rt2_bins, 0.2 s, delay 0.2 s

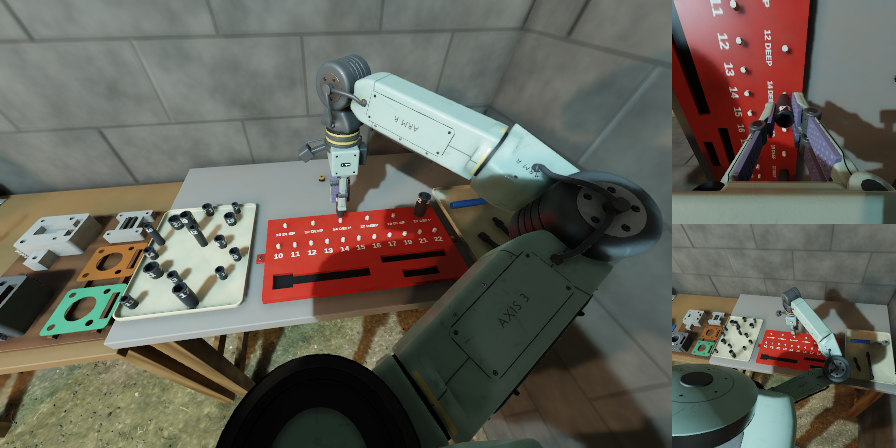R 656 -92 90, -1 0 -100, 100 -2 -1, 19. Base. Camera 235 -13 461, 68 -11 -73, -16 -99 0

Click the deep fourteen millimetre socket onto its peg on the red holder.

0 128 128 128 128 128 128 252 128 128 128
